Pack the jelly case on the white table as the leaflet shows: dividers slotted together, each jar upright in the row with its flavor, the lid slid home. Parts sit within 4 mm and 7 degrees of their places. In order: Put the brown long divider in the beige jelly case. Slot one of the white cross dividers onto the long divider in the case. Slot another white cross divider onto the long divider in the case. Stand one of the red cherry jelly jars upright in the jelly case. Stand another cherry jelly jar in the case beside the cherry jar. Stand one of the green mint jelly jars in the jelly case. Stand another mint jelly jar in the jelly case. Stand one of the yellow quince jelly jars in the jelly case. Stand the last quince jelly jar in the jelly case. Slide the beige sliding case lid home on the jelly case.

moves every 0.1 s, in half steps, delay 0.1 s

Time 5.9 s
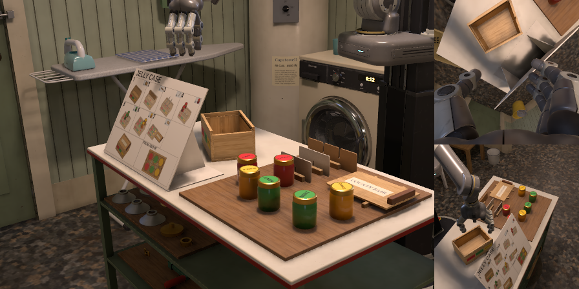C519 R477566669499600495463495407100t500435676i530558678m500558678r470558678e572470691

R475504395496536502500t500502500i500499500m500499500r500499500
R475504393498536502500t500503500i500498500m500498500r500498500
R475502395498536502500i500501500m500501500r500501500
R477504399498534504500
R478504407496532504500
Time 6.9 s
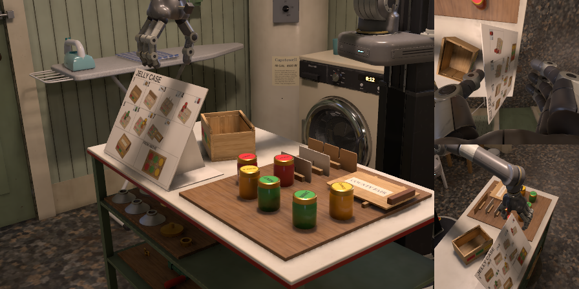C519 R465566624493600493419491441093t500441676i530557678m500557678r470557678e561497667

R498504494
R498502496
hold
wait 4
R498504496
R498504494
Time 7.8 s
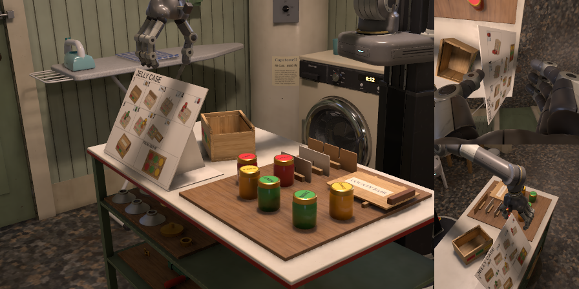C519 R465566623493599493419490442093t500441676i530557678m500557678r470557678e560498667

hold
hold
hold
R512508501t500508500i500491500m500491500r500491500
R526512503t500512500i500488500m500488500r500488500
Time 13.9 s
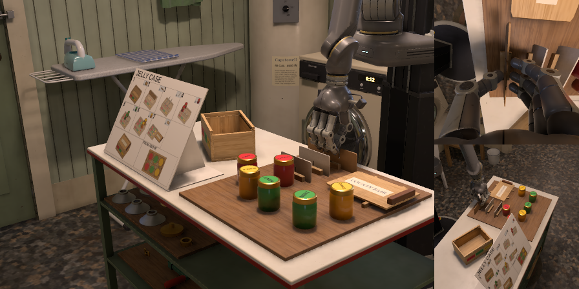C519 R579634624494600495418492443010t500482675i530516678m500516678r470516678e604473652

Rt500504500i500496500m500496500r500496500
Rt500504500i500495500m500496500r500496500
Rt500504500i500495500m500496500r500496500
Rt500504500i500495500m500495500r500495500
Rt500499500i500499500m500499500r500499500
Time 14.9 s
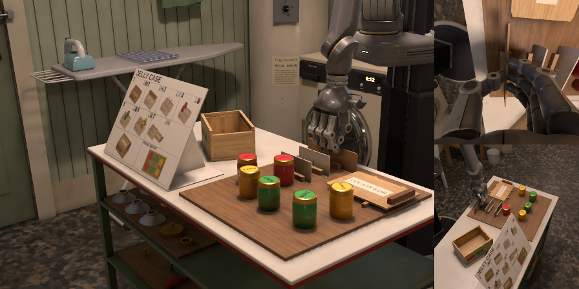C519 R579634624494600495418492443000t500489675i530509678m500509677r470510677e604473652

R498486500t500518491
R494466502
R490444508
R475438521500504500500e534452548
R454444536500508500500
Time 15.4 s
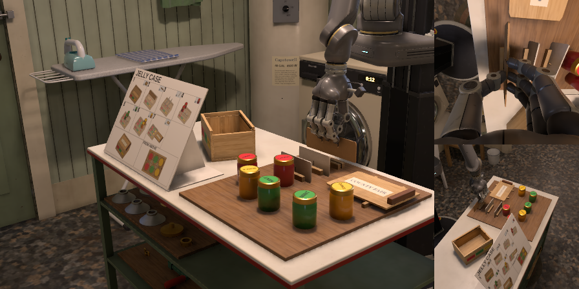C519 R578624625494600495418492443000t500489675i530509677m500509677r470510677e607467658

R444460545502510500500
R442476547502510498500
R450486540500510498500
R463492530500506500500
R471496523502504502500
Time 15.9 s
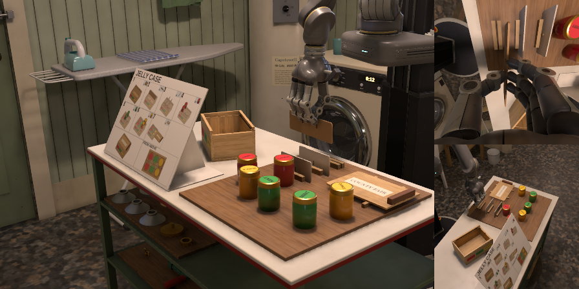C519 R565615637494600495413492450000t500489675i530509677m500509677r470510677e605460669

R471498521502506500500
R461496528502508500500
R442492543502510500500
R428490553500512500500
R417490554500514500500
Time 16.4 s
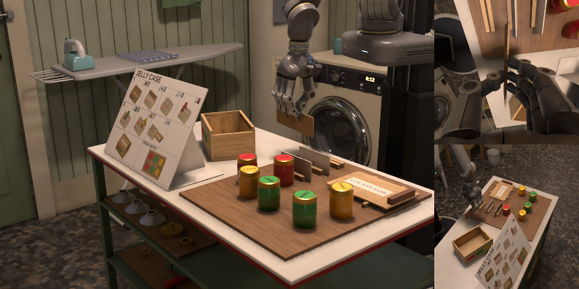C519 R553612647493600497410492457000t500489675i530509677m500509677r470510677e601460673

R414488552500514500500
R414488548502512500500
R420490540502512500500
R433492531500510500500
R451496520500508500500
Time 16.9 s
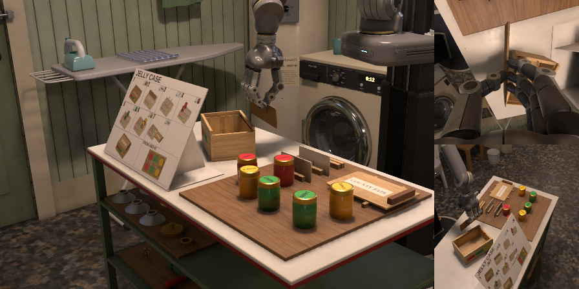C519 R531608661493600498405493468000t500489675i530509677m500509677r470510677e592461679

R465496510502506502500
R470496507502504502500
R466496508502506502500
R453494514500508502500
R439496519500510500500
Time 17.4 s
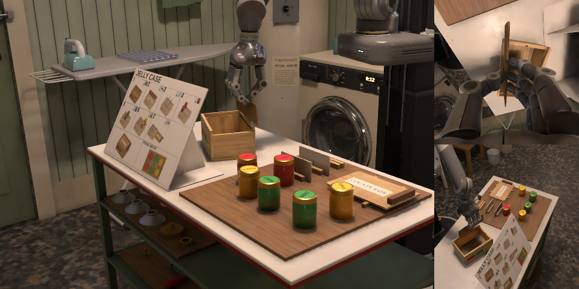C519 R519607666493600498404493474000t500489675i530509677m500509677r470510677e588463680

R431502525500510500500
R437510523500508500500
R453514518500506500500
R476516509500504500500
R492514502
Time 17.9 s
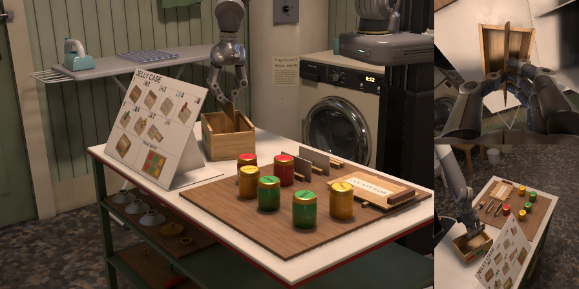C519 R504608673493600499402493481000t500489675i530509677m500509677r470510677e579469681

hold
R502502492
hold
hold
hold
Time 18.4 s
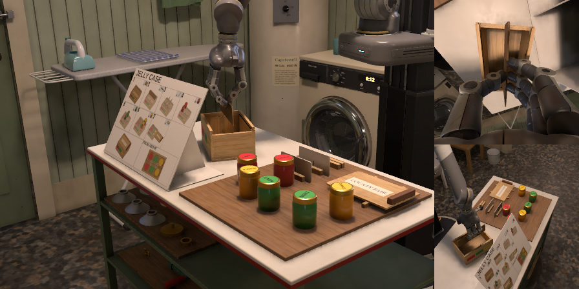C519 R504609672493600499402493482000t500489675i530509677m500509677r470510677e578470680

hold
hold
hold
hold
hold
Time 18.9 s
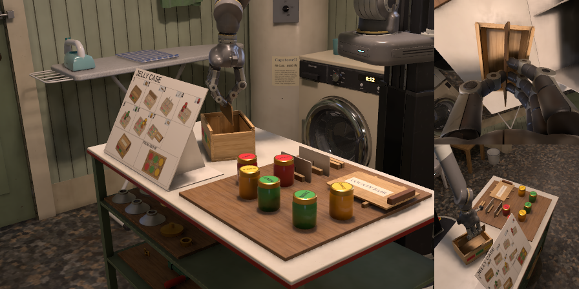C519 R504609672493600499402493482000t500489675i530509677m500509677r470510677e578470680

hold
hold
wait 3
R502510498500502502500
R504518500498504504500
R504528500498504504500
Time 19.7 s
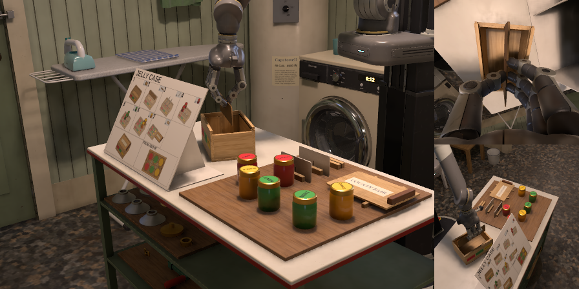C519 R504609673492600499402492482000t500489675i530509677m500509677r470510677e578470680

R502536500
R500534500
R498524500
R500512498
hold
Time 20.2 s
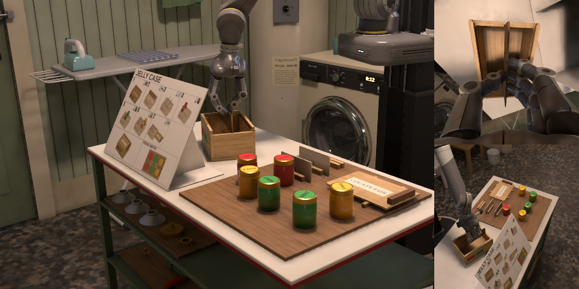C519 R504617673491600498402490484000t500489675i530509677m500509677r470510677e574473680

hold
R500502498
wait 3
R502502496
hold
hold
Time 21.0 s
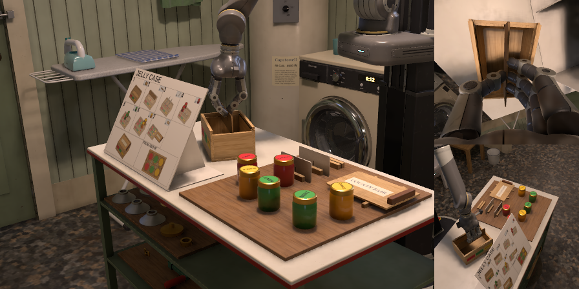C519 R504617673490600498402490484000t500489675i530509677m500509677r470510677e574473680

R500502498
hold
R500508498
R500518498502500498500
R498536498502500494500
R498554496500500490500
R500564498500500490500
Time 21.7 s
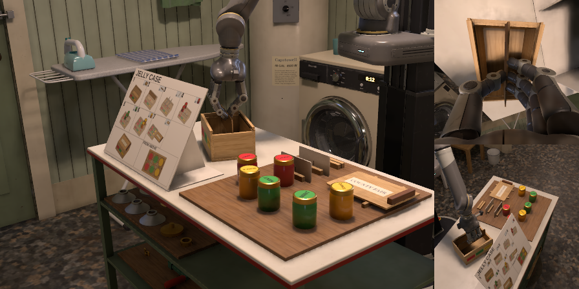C519 R504621673492600499402492484000t500489675i530509677m500509677r470510677e572475679

R500558498502500490500
R500546498502500492500
R500530496
R502516498500500498500
R502506498
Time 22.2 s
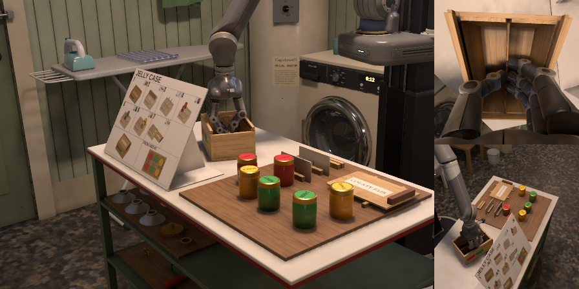C519 R504634673500600500401500484000t500489675i530509677m500509677r470510677e563486677

hold
R500504498
hold
Rt500509496i500495498m500495498r500495498
Rt500499500i500499500m500499500r500499500
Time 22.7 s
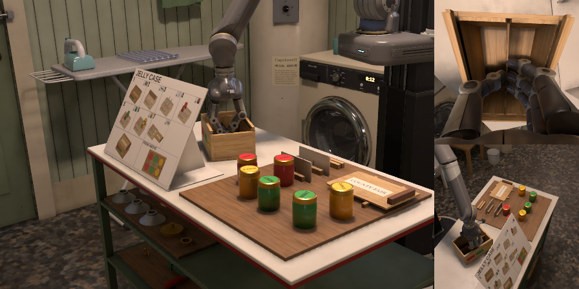C519 R504635673500600500401500484000t500489675i530509677m500509677r470510677e563486677

Rt500498500i500502500m500502500r500502500
Rt500498500i500503500m500503500r500503500
Rt500497500i500504500m500504500r500504500
Rt500497500i500504500m500504500r500504500
Ri500504500
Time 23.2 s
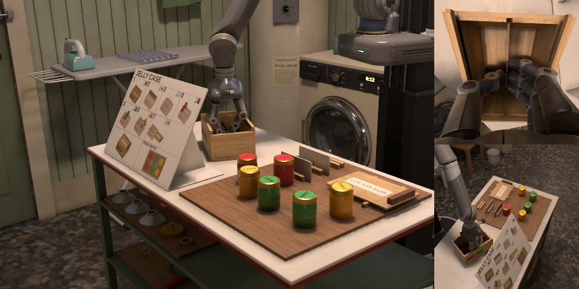C519 R504635673501600500401501484004t500485675i530512678m500513677r470513677e563486677

Rt500497500i500504500m500503500r500503500
hold
hold
R500494498
R500482498
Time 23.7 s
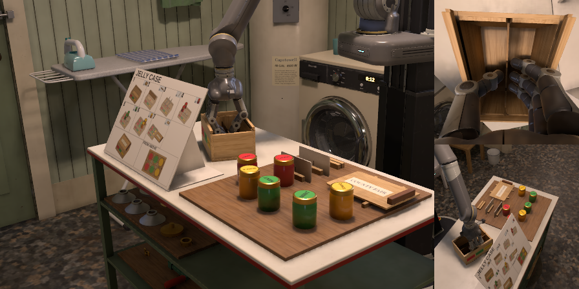C519 R504635673501600500401501484011t500482675i530516678m500516677r470516678e563486677

R500462498t500499500m500501500e513476513
R500440498
R504432494
R506442490
R517460475500496500500
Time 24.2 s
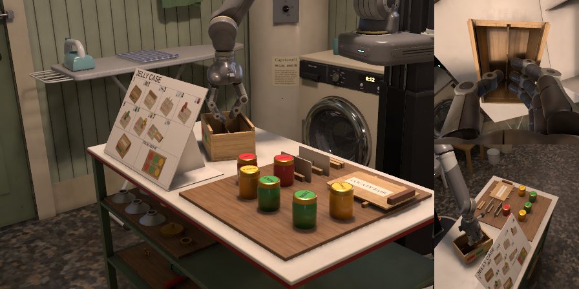C519 R504620673500600499401500484012t500481675i530516678m500517678r470516678e569479677

R534478450500490500500
R545492436502488500500
R543504440502488502500
R534508452500490502500
R524508467500494500500
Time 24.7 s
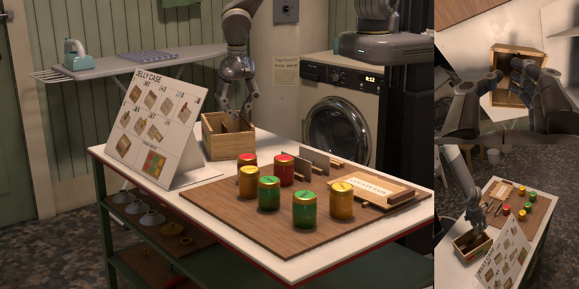C519 R514616659499600500403499475013t500481675i530517678m500517678r470516678e578473673

R519508471500494500500
R524512465500494500500
R538514452500490500500
R557518437500486502500
R571520427500484504500
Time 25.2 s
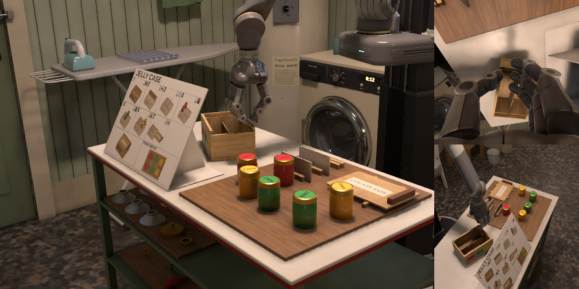C519 R523618649498600499405498467013t500481675i530517678m500517678r470516678e582473669

R582520424500484504500
R586520424498482502500
R585520430498482502500
R583520436500484502500
R577518441498484502500
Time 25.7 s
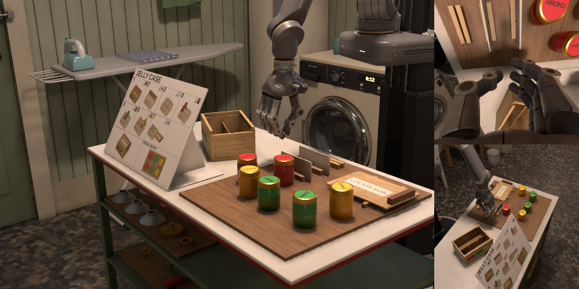C519 R546623628495600498412495453013t500481675i530517678m500517678r470516678e592472660

R564518453498486502500
R550516466498488500500
R535512478498492500500
R525508481500496500500
R515506485500496500500
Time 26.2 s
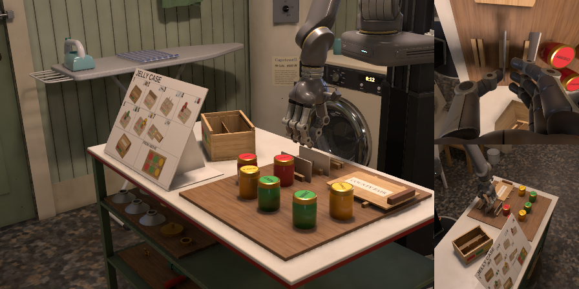C519 R562626618494600496418493444013t500481675i530517678m500517678r470516678e600473654

hold
R498504498
hold
hold
hold
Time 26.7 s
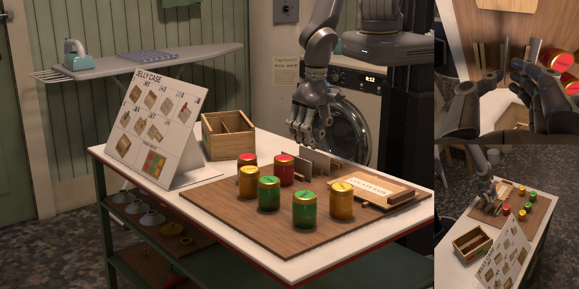C519 R563626617494600496419493442013t500481675i530517678m500517678r470516678e601473653

R496512500t500495500i500505500m500505500r500505500
R496520500
R496530500
R496534500498502500500
R498528500
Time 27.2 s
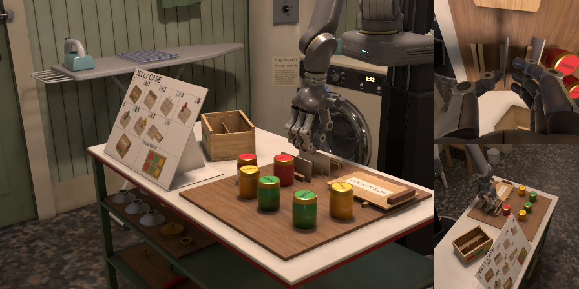C519 R563631617494600496418493443021t500477675i530521678m500521678r470521678e599475652

R498518500
hold
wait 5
R498504500
hold
hold
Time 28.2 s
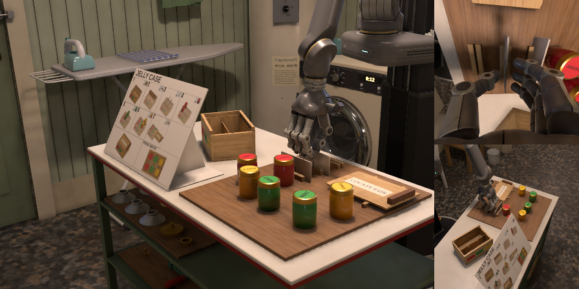C519 R563634617493600495418492443022t500476675i530521678m500522678r470521678e597478651

hold
Rt500504500i500496500m500496500r500496500
R496504498
Ri500496500
Rt500504500i500496500m500496500r500496500
Rt500504500i500496500m500496500r500496500
Ri500496500
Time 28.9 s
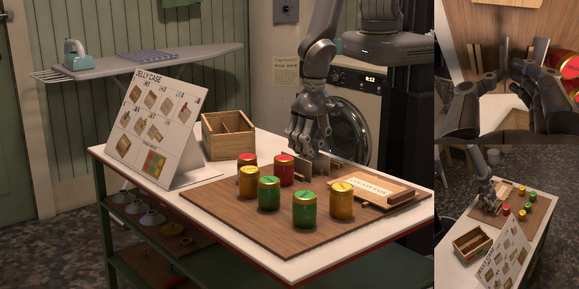C519 R562634617494600495418492443013t500481675i530517678m500517678r470517678e597478650

Rt500504500i500496500m500496500r500496500
Rt500504500i500496500m500496500r500496500
Ri500496500m500496500r500496500
Rt500504500i500496500m500496500r500496500
Rt500504500i500496500m500496500r500496500
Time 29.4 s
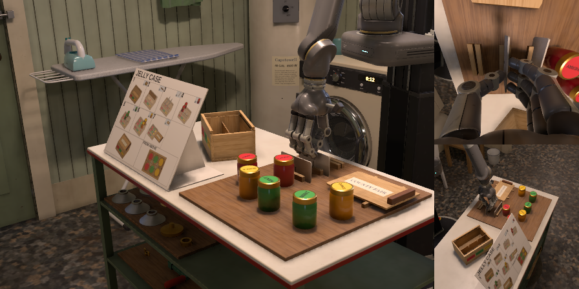C519 R563634617493600495418492443003t500486675i530511678m500512678r470511678e597478650

Rt500499500i500496500m500496500r500496500
Rt500503499i500499500m500499500r500499500
Rt500510496i500496498m500497498r500496498
Rt500518492i500493497m500494497r500493497
Rt500518491i500491496m500492496r500492496
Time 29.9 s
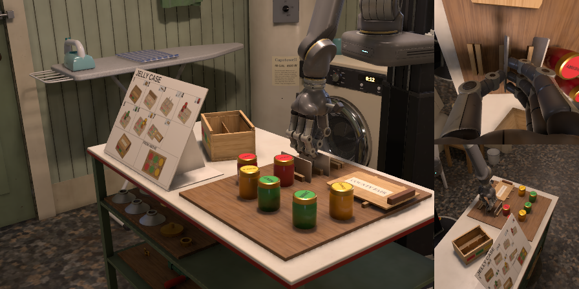C519 R563634617493600495418492443000t500487676i530509678m500509678r470509678e597478650

R498496500t500518492i500490496m500491497r500490496
R498484500t500517492
R498466502500498500500
R494444504500496500500m500491496
R481432515502492498500
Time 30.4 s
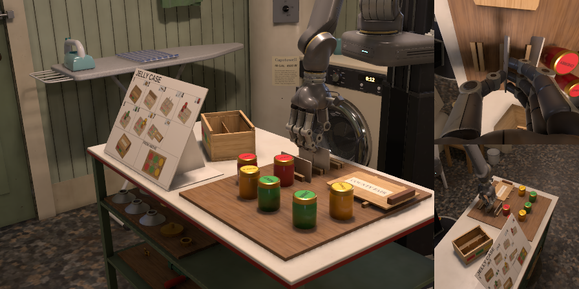C519 R562628617493600495419492442000t500488675i530509678m500509678r470509678e599475653

R465434530502484498500e516452555
R450446544500476500500
R439458553500470500500
R433470561502468498500
R429480565502466498500
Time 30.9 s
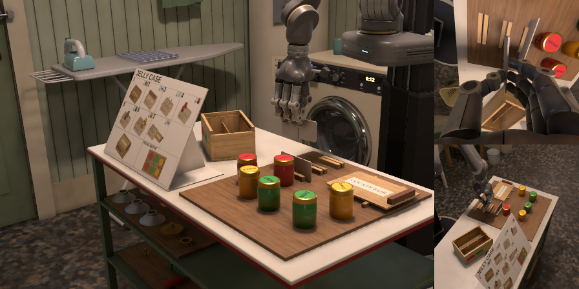C519 R551612629494600494433492426000t500488675i530509678m500509678r470509678e598464668

R427486567500464500500
R429490567500464500500
R429492567502466500500
R427494567502466500500
R427496565500464500500
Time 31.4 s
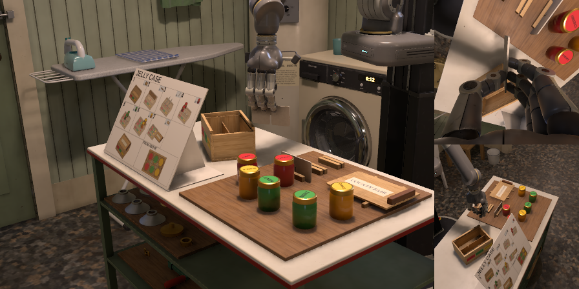C519 R531607648497600493461493408000t500488675i530509678m500509678r470509678e587463683

R429496565500464500500
R431496565502466500500
R431496563502466500500
R435498559500466500500
R439500553500466502500
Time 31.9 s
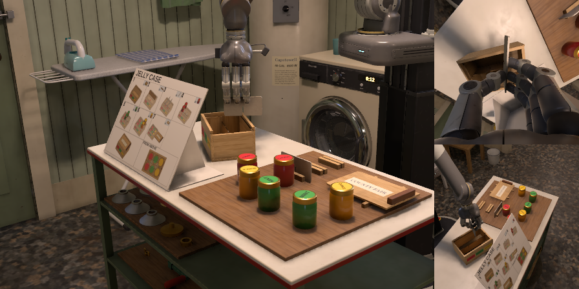C519 R511606668500600493494493400000t500488675i530509678m500509678r470509678e576466695

R450502546502470502500
R458508536502478500500e471520531
R467516528500486500500e475518525
R481518515500492502500
R494512504
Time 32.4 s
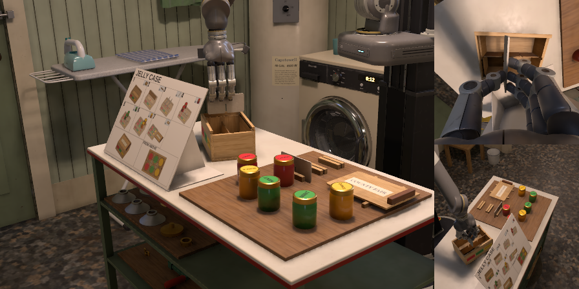C519 R499608680502600493517492402000t500488675i530509678m500509678r470509678e569471702

R500506498
R500504498500500500500
hold
hold
hold
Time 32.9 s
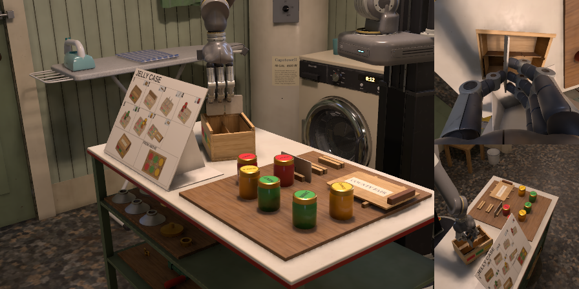C519 R499608680501600493517492402000t500488675i530509678m500509678r470509678e568471703

hold
hold
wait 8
R500508498498500500500
R500516498494500498500
R500530498494500498500
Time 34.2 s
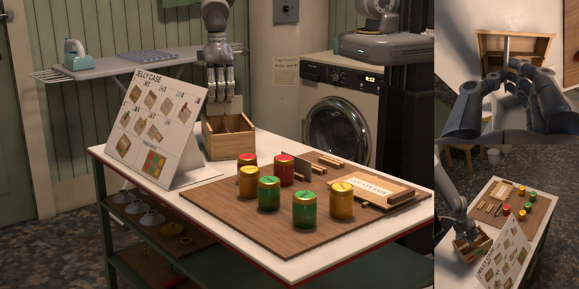C519 R499609680501600491517491402000t500488675i530509678m500509678r470509678e567472703

R498542500496500500500
R500548496
R500550496
R500558498
R500564500
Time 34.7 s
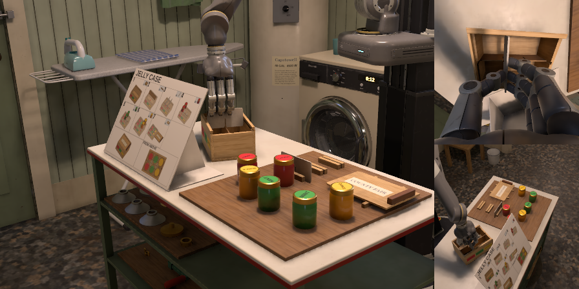C519 R499621680502599489517489402000t500488675i530509678m500509678r470509678e561478705

R500560498
R500550498
R502534498
R502522498
R500512498
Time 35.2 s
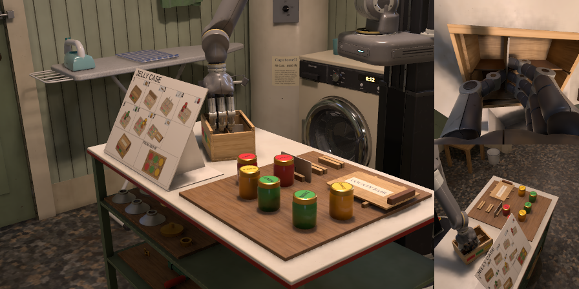C519 R499634680502599489517489402000t500488675i530509678m500509678r470509678e555486704

R500506498
hold
hold
Rt500509496i500495498m500496498r500495498
Rt500499500i500499500m500499500r500499500
Rt500498500i500502500m500501500r500501500
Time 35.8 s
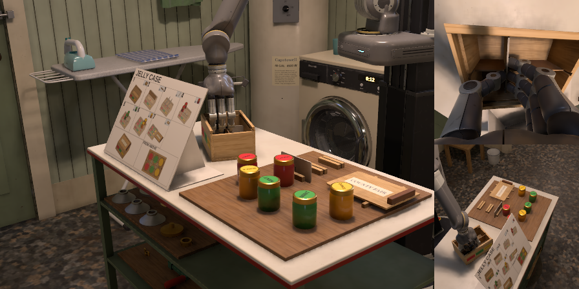C519 R499634680502599489517489402000t500488675i530509678m500509678r470509678e554487703

Rt500497500i500503500m500503500r500503500
Rt500497500i500504500m500504500r500504500
Rt500495500i500507500m500506500r500507500
Rt500494500m500505500
Rt500494500m500504500
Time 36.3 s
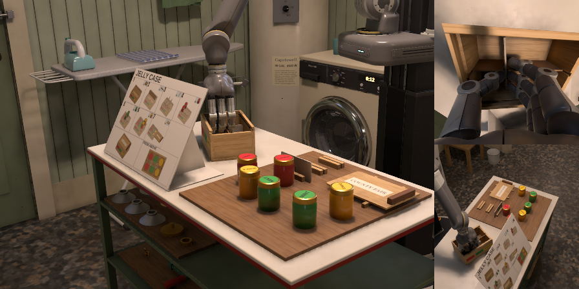C519 R499634680502599489517489402005t500484676i530513678m500513678r470513678e554487703

Rt500495500r500501500
Rt500496500
R500496498t500497500
R500484498
R500466498t500501500
